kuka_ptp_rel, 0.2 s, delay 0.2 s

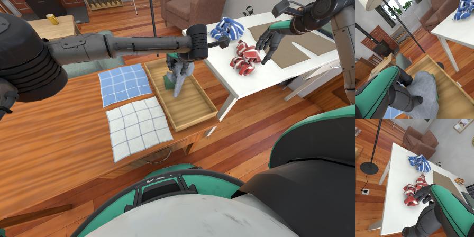R joints 9 61 21 112 50 -86 26, 473 -475 987, 1 -1 -100, 94 -33 1, 75, tips 15 2 125, 21 92 125, 4 92 125, -12 93 122, -27 91 108. L joints 96 -4 -98 81 46 -84 96, 526 -150 927, 13 1 -99, -99 -10 -13, 10, tips 17 -30 125, 20 -55 126, 4 -54 127, -13 -49 122, -27 -49 109. Torso joints 244. Base. Head -15 55. Camera 121 -19 1277, 45 -15 -88, -26 -97 3

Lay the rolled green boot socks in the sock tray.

R: PTP_REL {A1 0.12, A2 0.08, A3 0.07, A4 0.00, A5 0.11, A6 -0.10, A7 -0.01}
R: GRIP(75.4)
L: PTP_REL {A1 -2.07, A2 -0.42, A3 0.88, A4 0.03, A5 -2.00, A6 -1.36, A7 0.26}
L: GRIP(0.0)
SET_torso({t1 -1.0})
